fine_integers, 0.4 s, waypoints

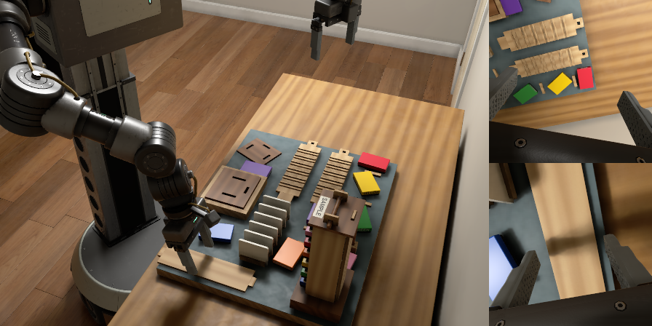R 642 -167 878, 23 12 -97, 46 -89 0, 71. L 550 314 1177, 0 0 -100, 0 100 0, 110. Base. Camera 1267 -574 1756, -58 50 -64, 65 76 0
64212,-16688,87803,-29690,-7164,-3885,7100,55027,31359,117674,7,-31408,8,11000,0,0,0

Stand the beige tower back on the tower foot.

64122,-16776,85704,-29743,-7191,-3966,7100,55008,31318,117681,6,-31409,0,11000,-1,0,-5
